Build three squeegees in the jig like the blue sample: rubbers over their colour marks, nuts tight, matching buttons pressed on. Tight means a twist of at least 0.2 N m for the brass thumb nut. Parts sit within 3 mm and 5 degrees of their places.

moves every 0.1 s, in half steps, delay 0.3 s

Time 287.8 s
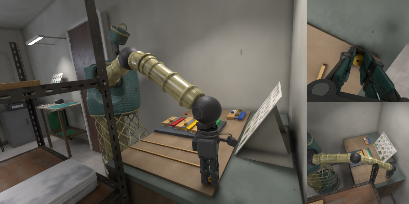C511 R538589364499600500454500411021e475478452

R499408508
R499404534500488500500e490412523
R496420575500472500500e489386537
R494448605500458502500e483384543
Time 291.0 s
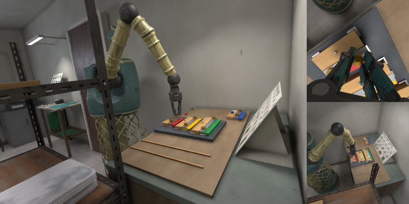C511 R534573515500600501600500505021e476410501

R500500498
R500502498
hold
hold
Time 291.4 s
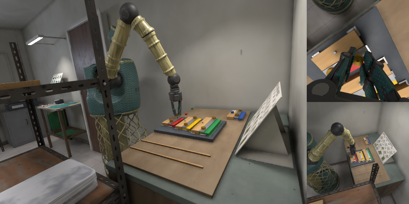C511 R534573514500600501600500505021e476410501

hold
hold
R500500502
R500502502
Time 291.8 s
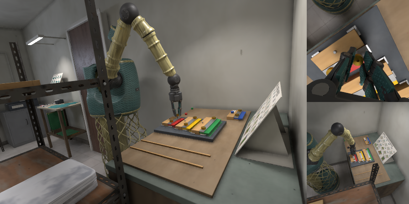C511 R534574514500600501600500505021e477411500

R500504502
R500504502
R500504500
R500506500
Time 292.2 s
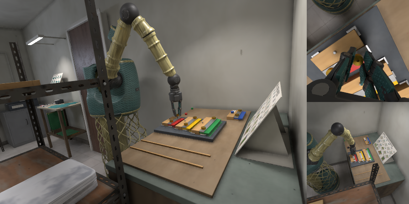C511 R534574514500600501600500505021e477411501

R500506502
R500508502
R500508500
R500508500
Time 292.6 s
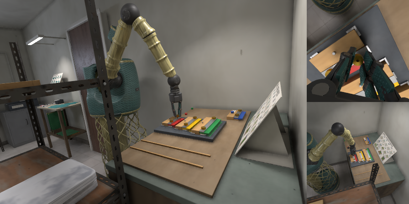C511 R534576514500600501600500505021e478411501

hold
hold
hold
hold
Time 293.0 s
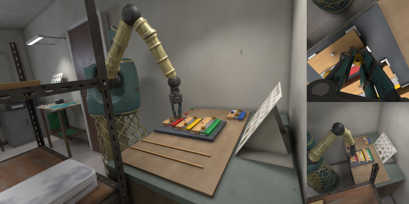C511 R534577514500600501600500505021e480412501

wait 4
R500500500500546502500
R500500500500592502500
R502500500498608502500
R502500500498608502500
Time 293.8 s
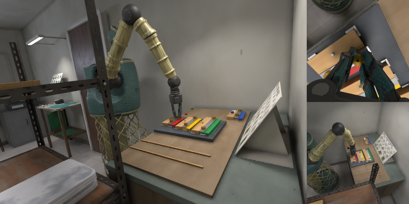C511 R534577514500600501600500500021e481412503

R502500500498608500500
R500500498498608500500
R502500498498608500500
R502500498500608500500
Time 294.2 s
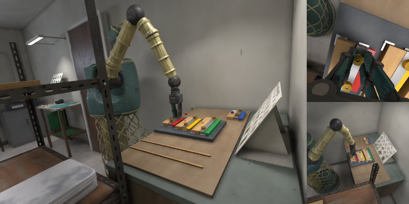C511 R534577514499600501568501427021e487409518

R502498498500608500500
R500498496500608502500
R500500498498608500500
R500500498498608500500
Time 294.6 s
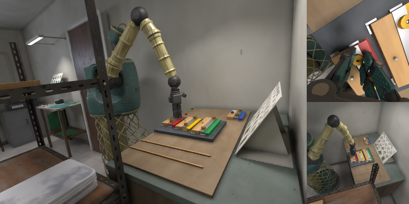C511 R534577514499600501492501400021e492408530

R500500496498608500500
R498500496500608502500
R498500496498608502500
R498500496498608500500
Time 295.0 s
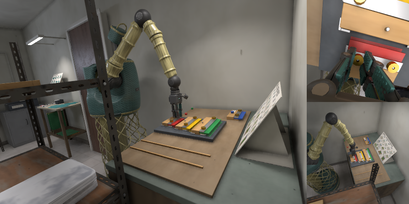C511 R534577514500600501421500439021e496409542

R498500498498602500500e516512553
R498500498498596502500e508506525
R498500496500594502500e503502512
R496500498500594500500e500500504
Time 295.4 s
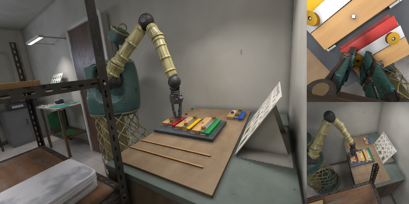C511 R534577514500600501401500517021e501411555

R496500498498594500500e500500506
R496500498498594502500e500500502
R496498498500594502500e500498496
R496498498500594500500e500500502
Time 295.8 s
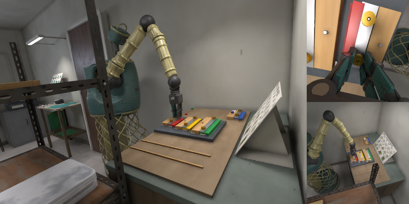C511 R534577514500600501437499578021e501412556

R496500500500594500500e500500502
R498500500500594502500e500502502
R498500500500594502500e500502500
R498500500500572502500e500500498
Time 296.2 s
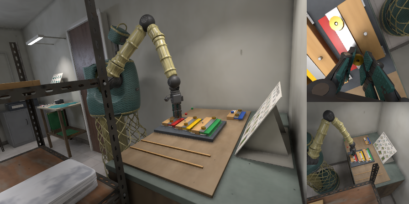C511 R534577514500600500505500600021e501411556

R498500500500534500500
hold
hold
R498500498500452500511
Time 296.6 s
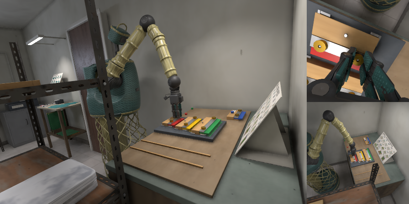C511 R534577514499600500560500580021e501411556

R500500498500406500500
R500500498502392500500
R500498500502390500500
R500498502500390500500
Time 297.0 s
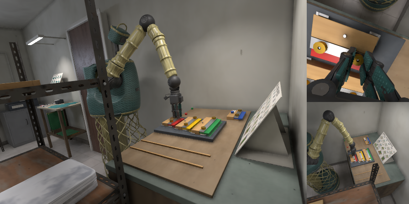C511 R534577514500600500540500592031e499410550

R500500502500392500500
R500500502500392500500e479496437
R500500498500392500500
R500500500500392500500
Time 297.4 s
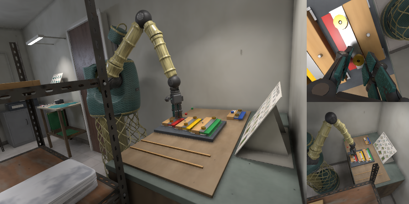C511 R534577514500600501459499591032e494408537

R500500502500392500500
R500500502500392500500e477504438
R500500500500392500500
R500500498500394500500
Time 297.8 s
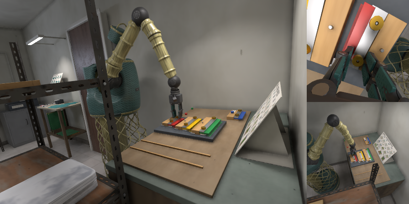C511 R534577514499600501405499530032e490408524

R500500500500394500500
R500500502500392500500e470516428
R500500502500392500500
R500500500500392500500
